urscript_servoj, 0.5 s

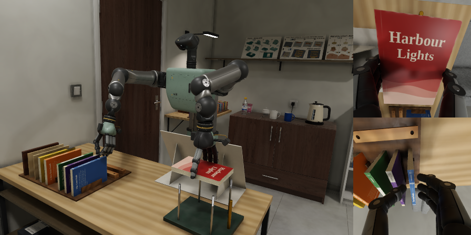R joints 97 8 -108 66 -62 -3 49, 713 -15 168, 36 7 -93, -19 98 0, 22, tips 0 -21 145, 23 19 147, 0 19 146, -23 19 147. L joints 116 45 -137 62 -72 28 -67, 610 508 216, 0 1 -100, 99 15 1, 125, tips 0 74 145, 23 -68 147, 0 -68 147, -23 -69 147. Torso joints 770. Base. Camera 1349 1002 592, -74 -64 -21, -66 75 4
servoj([1.6879, 0.1315, -1.8904, 1.1448, -1.0836, -0.0526, 0.8528]) # right
rq_move(210) # right
set_thumb([0.000, -0.021, 0.145]) # right
set_index([0.023, 0.019, 0.147]) # right
set_middle([0.000, 0.019, 0.146]) # right
set_ring([-0.023, 0.019, 0.147]) # right
servoj([2.0177, 0.7773, -2.3979, 1.0753, -1.2653, 0.4950, -1.1729]) # left
rq_move(2) # left
set_thumb([0.000, 0.074, 0.145]) # left
set_index([0.023, -0.068, 0.147]) # left
set_middle([0.000, -0.068, 0.147]) # left
set_ring([-0.023, -0.069, 0.147]) # left
set_torso([0.770])
set_base([0.000, 0.000, 0.0000])

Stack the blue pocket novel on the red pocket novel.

servoj([1.6847, 0.1309, -1.8931, 1.1418, -1.0780, -0.0559, 0.8498]) # right
rq_move(211) # right
servoj([1.6871, 0.8261, -2.1747, 0.9935, -1.1496, 0.3086, -1.2190]) # left
rq_move(33) # left
set_thumb([0.000, 0.041, 0.152]) # left
set_index([0.023, -0.051, 0.150]) # left
set_middle([0.000, -0.051, 0.150]) # left
set_ring([-0.023, -0.051, 0.150]) # left
set_base([0.000, 0.000, 0.0001])
